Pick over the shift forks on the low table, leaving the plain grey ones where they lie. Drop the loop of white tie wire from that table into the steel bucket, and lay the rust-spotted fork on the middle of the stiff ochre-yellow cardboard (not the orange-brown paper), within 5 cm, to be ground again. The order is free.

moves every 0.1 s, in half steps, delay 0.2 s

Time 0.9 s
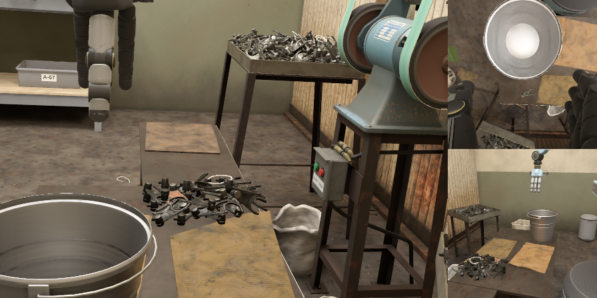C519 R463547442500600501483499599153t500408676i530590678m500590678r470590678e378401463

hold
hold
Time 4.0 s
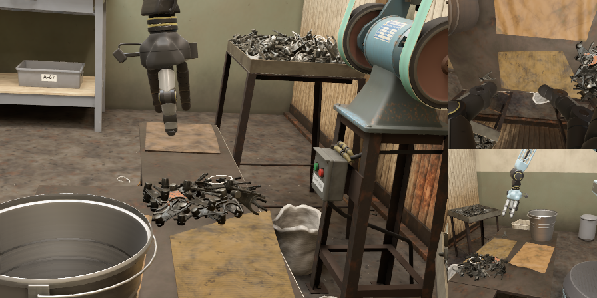C519 R481583534517598487494514599063t500448676i530624657m500534678r470624657e411417520

R522542612495502491500t500512500m500488500e512546614
R522544616495504491500t500512500m500489500e509552617
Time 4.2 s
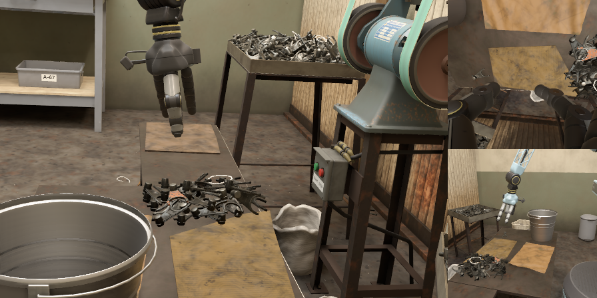C519 R483587546520597485497515599050t500454676i530624657m500527678r470624657e413422532

R524546621495504491500t500512500m500495500
R524544621495504491500t500512500m500496500
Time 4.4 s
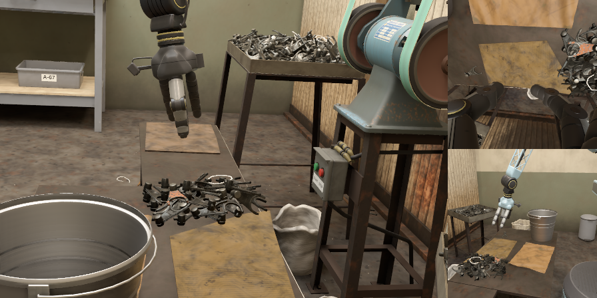C519 R485592559522596483499517598037t500461676i530624657m500520678r470624657e414428544

R525546619495504491500t500512500
R524546621495502491500t500512500
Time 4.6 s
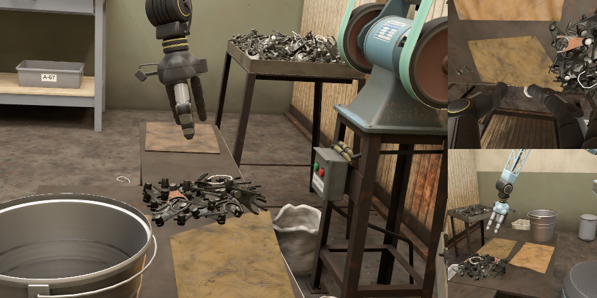C519 R488597572524595481501519598027t500468676i530624657m500518678r470624657e415435555

R524546621495502491500t500503499m500495498
R522546621495502491500t500510496i500496504m500483493r500496504
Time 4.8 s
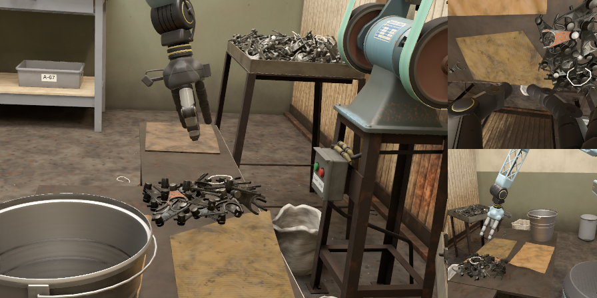C519 R491602585527594479503521598019t500475676i530624657m500517678r470624657e414443565

R524546617497502492500t500503500i500500499m500501500r500500499
R523544614499502493500t500503501i500501499r500501499
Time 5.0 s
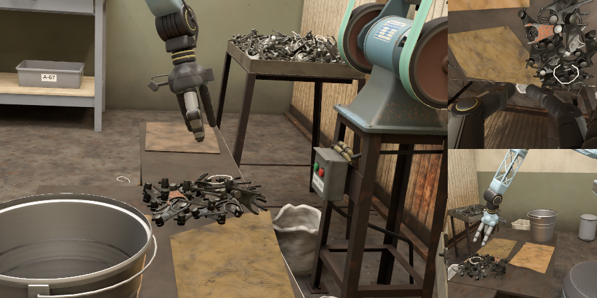C519 R493607598529593476504523597010t500477675i530624658m500511676r470624658e414452575

R521540604t500498501m500507503
R518536595500500496500t500505498i500497503m500491497r500497503
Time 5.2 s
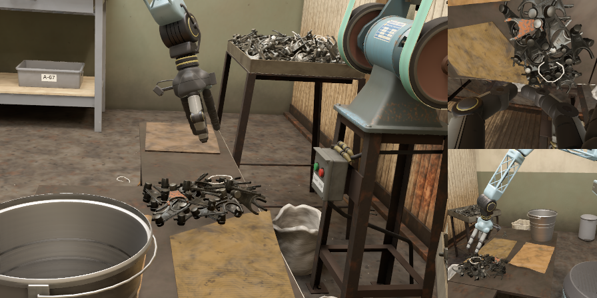C519 R495612611530592475506524597010t500480675i530623658m500513677r470623658e413462581

R519532582t500501500i500500501m500502500r500500501
R516528570t500501501i500501499m500504501r500501499
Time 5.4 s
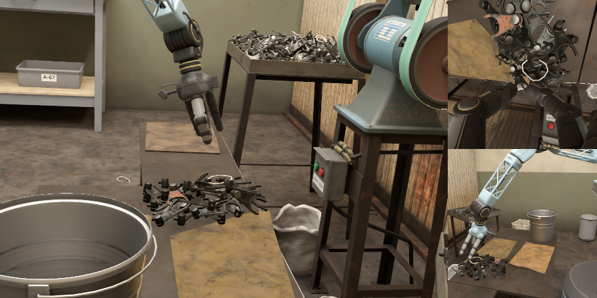C519 R497616621531592475507525597009t500480675i530624658m500512677r470624658e412471586

R509516541
hold
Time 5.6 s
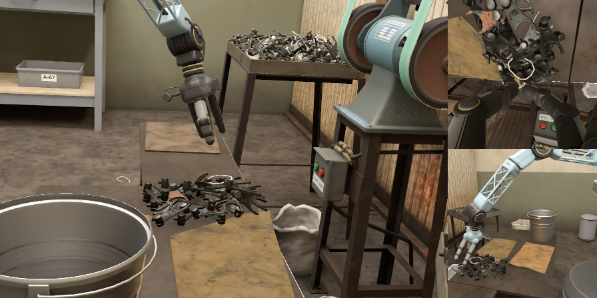C519 R499619629531591474507525597009t500481675i530624658m500514677r470624658e411480589

Ri500503497r500503497
R502500496
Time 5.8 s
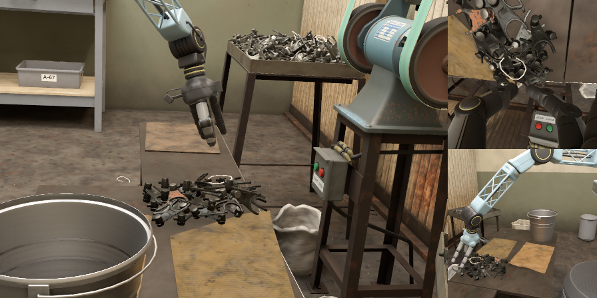C519 R499620631532591475507525597012t500481676i530622659m500516678r470622659e411482590

R503504499
R502524496
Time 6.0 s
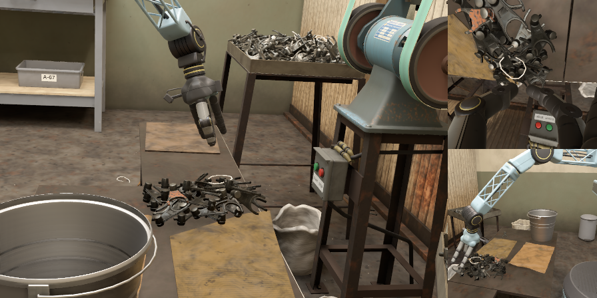C519 R499620631532591475507524597012t500481676i530622659m500516678r470622659e411481590

R501546492500498500500
R501562487
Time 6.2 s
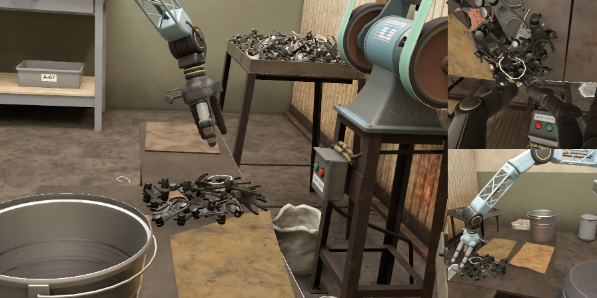C519 R499622631532591475507524597012t500481676i530622659m500516678r470622659e411483590

R504560486500498500500
R505556487
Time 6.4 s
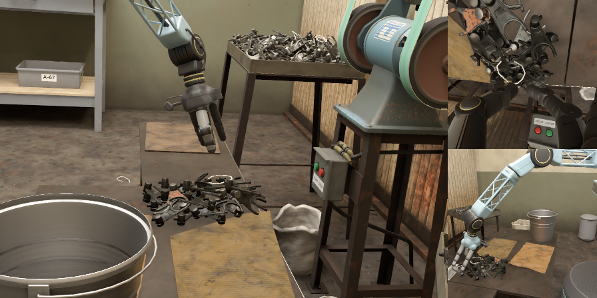C519 R500629630532591475506524597012t500481676i530622659m500516678r470622659e412489590

R511550489
R511540489
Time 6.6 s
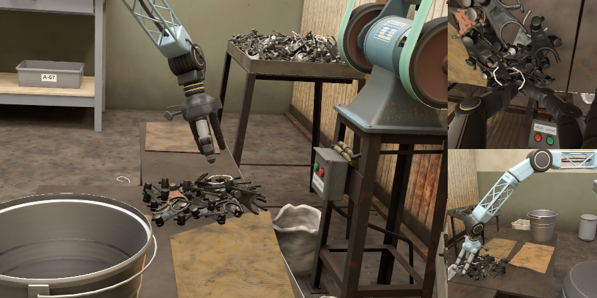C519 R500635628532591475505525597012t500481676i530622659m500516678r470622659e412495590

R511534489
R510526491
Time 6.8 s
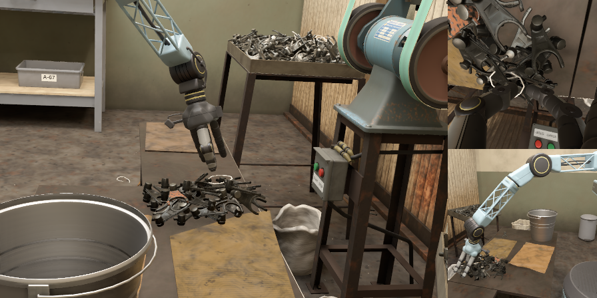C519 R502640627532591475506525597012t500481676i530622659m500516678r470622659e413500589

R507520494
R503510497
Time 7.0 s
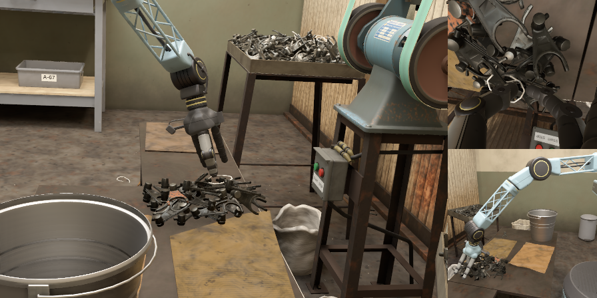C519 R503643626532591475505525597012t500481676i530622659m500516678r470622659e413504588

R503502499
hold
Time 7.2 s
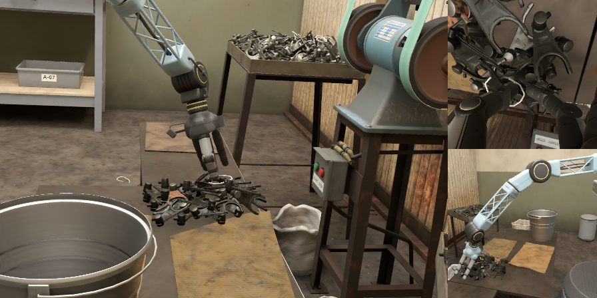C519 R503644626532591475505525597012t500481676i530622659m500516678r470622659e413505588

hold
Rt500502500i500502498m500499501r500502498
Rt500505500m500496501
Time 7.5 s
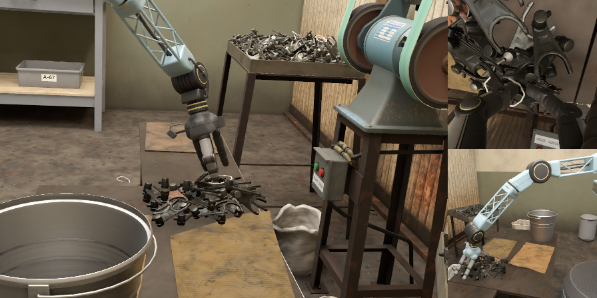C519 R503644626532591475505524597012t500481676i530622659m500516678r470622659e413505588

Rt500505500m500495500
Rt500505500i500503497m500494500r500503497
Rt500505500m500494500
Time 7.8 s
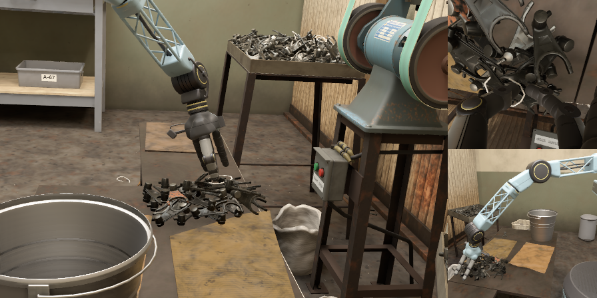C519 R503644626532591475505524597006t500485676i530621660m500513679r470621660e413505588

Rt500501499m500498499
Rt500504498i500502498m500492496r500502498
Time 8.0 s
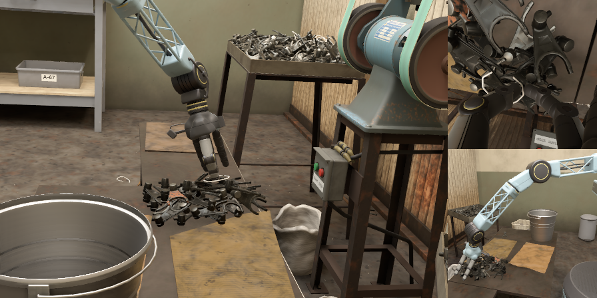C519 R503644626532591475505524597002t500487676i530621660m500511679r470621660e413505588

Rt500508496i500499501m500486493r500499501
Rt500511495i500495504m500483492r500495504
